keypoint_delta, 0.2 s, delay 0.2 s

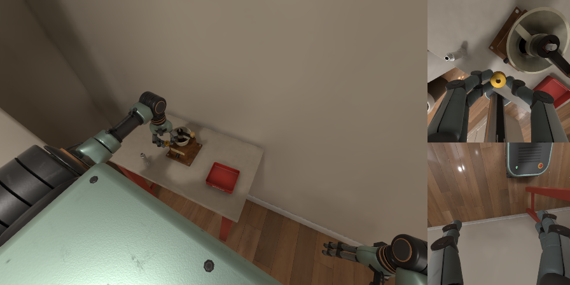R 430 679 30, 0 100 0, -85 0 52, 126, tips 0 -75 146, 12 74 147, -12 74 147. L -215 673 489, 0 100 0, 99 0 16, 19, tips 0 20 145, 12 -17 146, -12 -16 146. Base. Head 32 54. Camera 848, 0 81 59, 100 0 0

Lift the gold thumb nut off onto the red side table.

R500500500 L487524482484499490514499509t500492497i500508497m500506498 B500500500 E500500
